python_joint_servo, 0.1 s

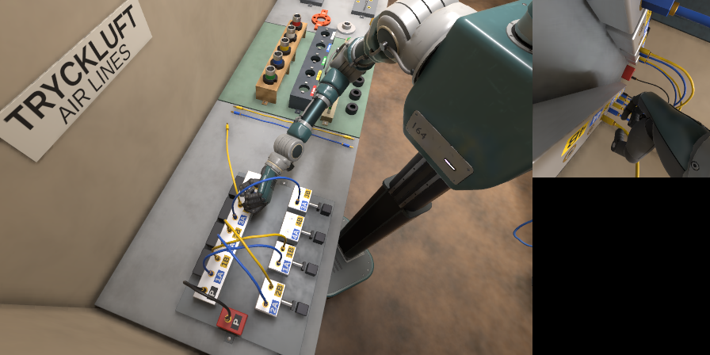R joints -25 40 -20 108 50 2 -107, 416 -183 99, 92 -18 -34, 16 98 -10, 8, tips 18 30 107, 18 64 108, 6 43 74, -10 40 66, -21 39 59. Torso joints 908. Base. Camera 476 132 821, -20 -43 -88, -92 40 2
arm.servo_j([-0.442, 0.706, -0.351, 1.888, 0.878, 0.032, -1.867])
arm.gripper.move(0.008)
arm.move_thumb(0.018, 0.030, 0.107)
arm.move_index(0.018, 0.064, 0.108)
arm.move_middle(0.006, 0.043, 0.074)
arm.move_ring(-0.010, 0.040, 0.066)
arm.move_little(-0.021, 0.039, 0.059)
torso.move(0.908)
base.move(0.000, 0.000, 0.000)

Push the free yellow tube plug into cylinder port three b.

arm.servo_j([-0.507, 0.725, -0.312, 1.942, 0.876, 0.019, -1.863])
arm.move_index(0.018, 0.063, 0.108)
arm.move_middle(0.006, 0.044, 0.074)
